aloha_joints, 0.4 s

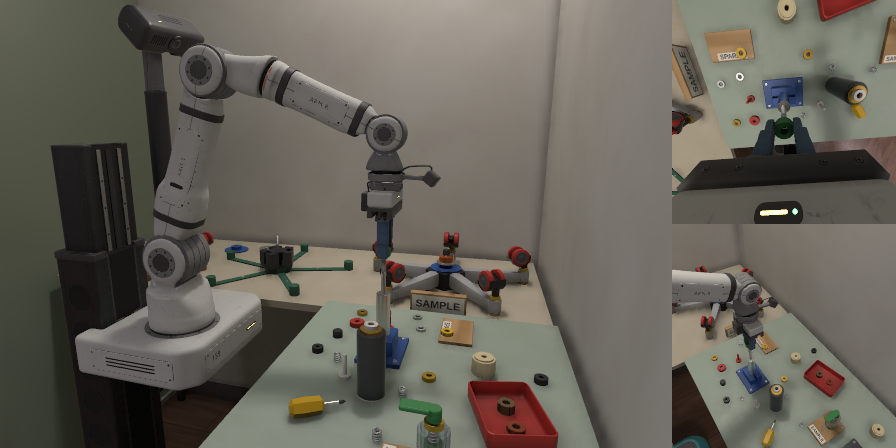R joints -4 11 104 0 66 4, 524 28 219, -1 -1 -100, 0 -100 1, 25. Torso joints 409. Camera 704 -822 465, -30 93 -22, 95 31 -1
[-0.063, 0.198, 1.808, -0.006, 1.146, 0.062, 0.23, 0.409]

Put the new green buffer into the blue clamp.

[-0.063, 0.204, 1.821, -0.006, 1.126, 0.062, 0.00, 0.409]
